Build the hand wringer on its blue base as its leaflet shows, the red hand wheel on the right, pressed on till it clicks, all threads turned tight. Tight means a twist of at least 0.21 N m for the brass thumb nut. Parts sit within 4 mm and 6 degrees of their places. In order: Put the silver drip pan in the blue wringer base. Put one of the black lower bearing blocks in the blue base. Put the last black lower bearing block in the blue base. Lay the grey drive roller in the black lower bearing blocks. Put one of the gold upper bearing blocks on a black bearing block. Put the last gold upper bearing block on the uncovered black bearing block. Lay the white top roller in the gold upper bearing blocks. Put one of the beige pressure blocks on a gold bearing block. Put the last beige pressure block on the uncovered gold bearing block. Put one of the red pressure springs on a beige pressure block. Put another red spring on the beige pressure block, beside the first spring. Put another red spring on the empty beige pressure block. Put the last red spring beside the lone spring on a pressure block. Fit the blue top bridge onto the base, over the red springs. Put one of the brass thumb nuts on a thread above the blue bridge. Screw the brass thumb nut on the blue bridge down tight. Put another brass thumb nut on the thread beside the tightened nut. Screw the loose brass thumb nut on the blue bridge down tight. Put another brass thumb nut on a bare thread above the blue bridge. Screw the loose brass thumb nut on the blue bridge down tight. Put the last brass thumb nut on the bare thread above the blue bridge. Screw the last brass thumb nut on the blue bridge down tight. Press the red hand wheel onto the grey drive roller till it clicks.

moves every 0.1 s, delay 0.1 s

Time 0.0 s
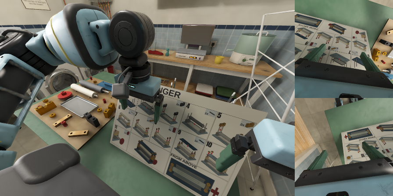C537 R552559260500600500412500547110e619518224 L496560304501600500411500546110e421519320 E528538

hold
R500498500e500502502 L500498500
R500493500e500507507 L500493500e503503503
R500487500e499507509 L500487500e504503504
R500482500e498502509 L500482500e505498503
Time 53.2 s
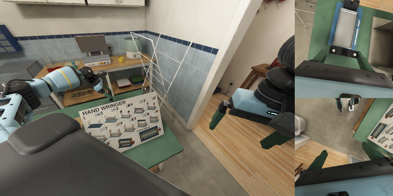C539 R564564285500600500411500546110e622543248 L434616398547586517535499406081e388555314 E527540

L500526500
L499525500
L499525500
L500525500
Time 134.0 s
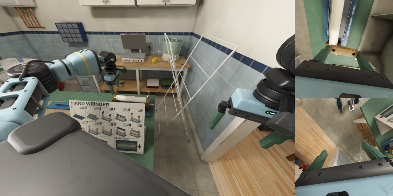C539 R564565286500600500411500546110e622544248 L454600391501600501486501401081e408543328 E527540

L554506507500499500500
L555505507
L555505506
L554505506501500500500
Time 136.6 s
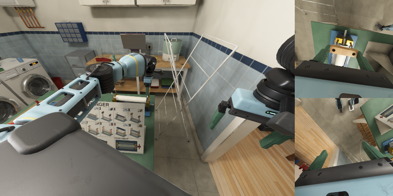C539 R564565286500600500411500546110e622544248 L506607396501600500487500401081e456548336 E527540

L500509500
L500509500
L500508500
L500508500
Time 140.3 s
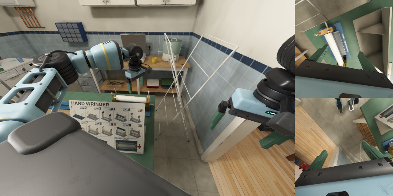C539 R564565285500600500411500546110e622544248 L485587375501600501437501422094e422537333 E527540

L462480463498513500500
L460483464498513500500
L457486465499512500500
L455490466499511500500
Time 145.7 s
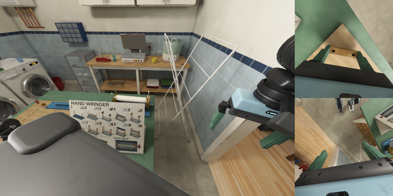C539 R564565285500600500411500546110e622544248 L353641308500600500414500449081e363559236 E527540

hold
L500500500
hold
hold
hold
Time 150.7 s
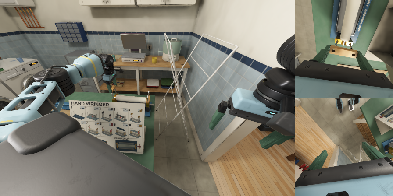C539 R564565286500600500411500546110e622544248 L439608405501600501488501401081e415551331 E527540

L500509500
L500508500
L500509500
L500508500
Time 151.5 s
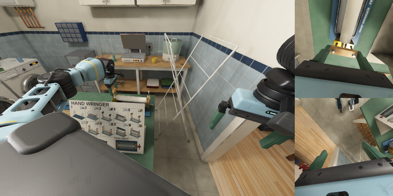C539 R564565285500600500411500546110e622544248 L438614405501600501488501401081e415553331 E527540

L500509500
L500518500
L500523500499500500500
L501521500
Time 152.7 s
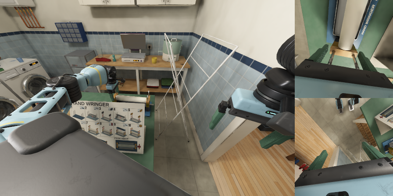C539 R564565285500600500411500546110e622544248 L439626405501600500488500401094e418559332 E527540

hold
hold
hold
L498489499500498499500
L495479498500495498460
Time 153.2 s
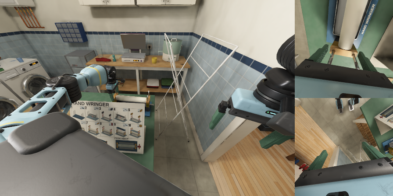C539 R564565285500600500411500546110e622544248 L439626405501600500488500401094e418558332 E527540

L485474495500490496460
L475477491500486495460
L464487488500483493460
L459498486501483492466
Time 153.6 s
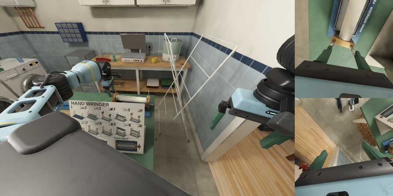C539 R564565285500600500411500546110e622544248 L432617403506600501502500400063e409554328 E527540

L454509485501483493500
L453514485501483493500
L453516484502483493500
L452516483503483494500
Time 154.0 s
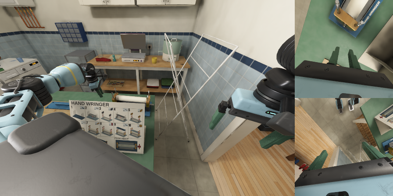C539 R564565285500600500411500546110e622544248 L414619397516599505527500404029e393555319 E527540

L452515482503482494500
L452515481503482494500
L452514480503483494500
L452513479504483495500
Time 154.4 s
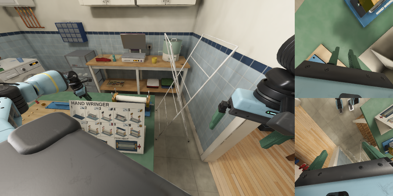C539 R564565285500600500411500546110e622544248 L393625390523596514552500414029e381555307 E527540

L453513479504483495500
L453512478504482495500
L452512477505482496500
L452511477505483497500
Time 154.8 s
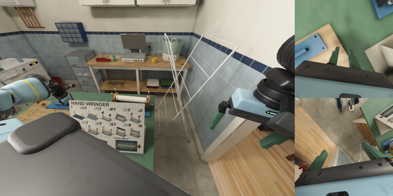C539 R564565285500600500411500546110e622544248 L372631381525593525572500430029e373552296 E527540

L453512477505483497500
L454513478505482497500
L457514480505483497500
L463514483505485498500
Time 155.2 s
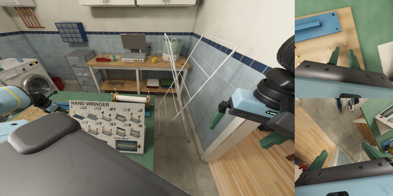C539 R564565285500600500411500546110e622544248 L350637370520590540589500455029e369549289 E527540

L475513488504489499500
L486511493503492499500
L494506498
hold
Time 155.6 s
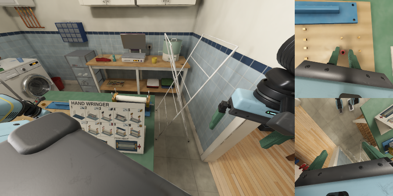C539 R564565285500600500411500546110e622544248 L340642366516587547595500468029e369550289 E527540

hold
hold
hold
L501506500501499500500
L502511500502499499500
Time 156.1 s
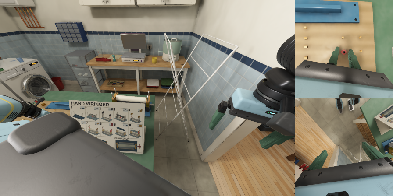C539 R564565285500600500411500546110e622544248 L340642366516587547595500469029e369550289 E527540

L502514500
L500513500
L500512500
L500509500
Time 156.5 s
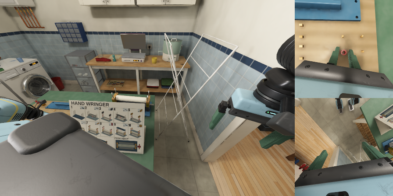C539 R564565285500600500411500546110e622544248 L340648366516586549595500469029e371553292 E527540

L500506500
hold
hold
hold
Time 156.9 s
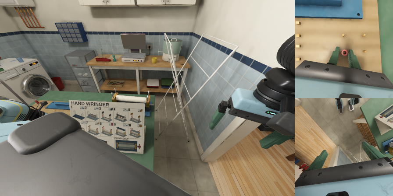C539 R564565285500600500411500546110e622544248 L340651366516586549595500469029e372556294 E527540

L500500500500500500478
hold
hold
hold
hold
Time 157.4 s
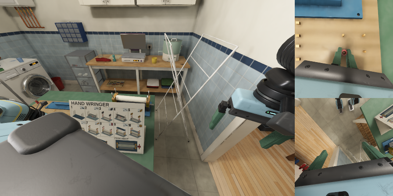C539 R564565285500600500411500546110e622544248 L340651366516586549595500469015e372556294 E527540

hold
L500496500
L500490500
L500483500
L500478499
L500479499
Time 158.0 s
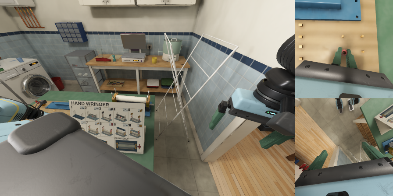C539 R564565285500600500411500546110e622544248 L340647366516586549595500469015e370553291 E527540

L500484500
L500491500
hold
hold
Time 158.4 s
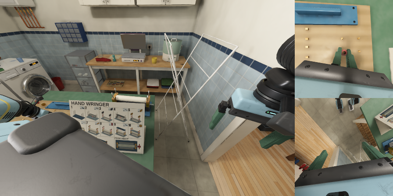C539 R564565286500600500411500546110e622544248 L340639366516586549595500469015e368548287 E527540

hold
hold
L501489500
L502477500500501500500
L504463500500502500500
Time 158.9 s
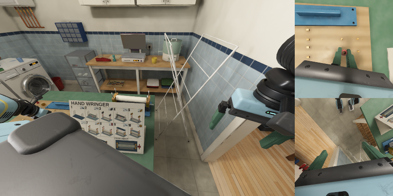C539 R564565285500600500411500546110e623544248 L340636366516586549595500469015e368547286 E527540

L508454501500503499500
L514450503500503499500e496475481
L521451504500504500500e497476483
L528454506500505500500
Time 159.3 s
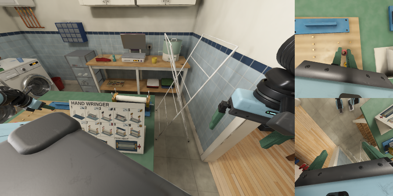C539 R564565285500600500411500546110e622544248 L345617367518586548594500465015e366537279 E527540

L534458507500506499500
L541465509499506499500
L545471510500506500500
L549478511500506500500
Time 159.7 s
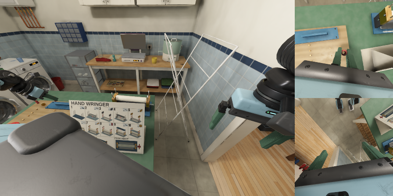C539 R564565285500600500411500546110e622544248 L361600370522586546590500457015e367527274 E527540

L550482511500506500500
L553488512500506499500
L553491512500506499500
L554495512500506500500
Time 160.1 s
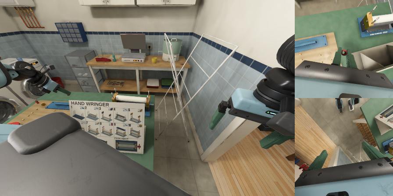C539 R564565285500600500411500546110e622544248 L383593374526586544586500449015e369521276 E527540

L555498512500506500500
L555499512500507500500
L554499512500507500500e504511519
L554500512500506500500
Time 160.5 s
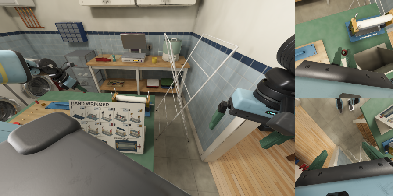C539 R564565285500600500411500546110e622544248 L406591379530586541581500441015e372520283 E527540

L552501511500506499500
L541501508500505499500e503524519
L527500506501504500500e500528513
L522500505501504500500e499536512
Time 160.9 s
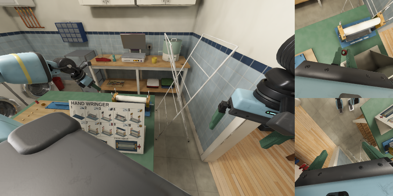C539 R564565285500600500411500546110e622544248 L426592383533586538576500435015e373532294 E527540

L521500504500503500500e500555512
L517501504e504567512
L521501506500502500500e514567516
L529501508500504500500e525561522
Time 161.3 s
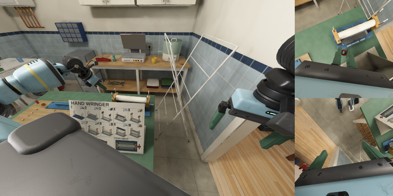C539 R564564286500600500411500545110e622544248 L434592385535586537574499432015e376558299 E527540

L540502509500506500500
L546503511500506500500
L550502513501507500500
L553504513500509500500
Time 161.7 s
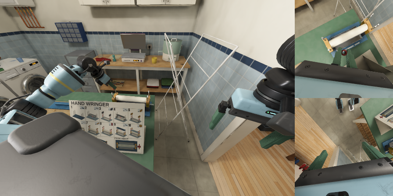C539 R564565285500600500411500546110e622544248 L450592389538586534568499427015e387571309 E527540

L554504513500509500500
L554505513500509500500
L553507514501510500500
L552509514501510500500
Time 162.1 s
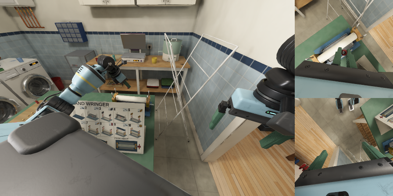C539 R564565285500600500411500546110e622544248 L473595394542586528557499418015e405577321 E527540

L552509514500510500500
L550511514500510500500
L546513513501509500500
L535514510501507500500
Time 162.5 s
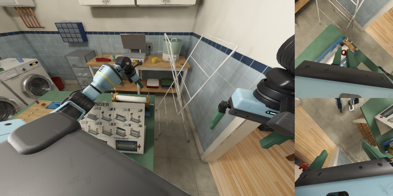C539 R564565285500600500411500546110e622544248 L495599401546586521544499410015e425578329 E527540

L522513506501504500500
L510509503500502500500
hold
hold
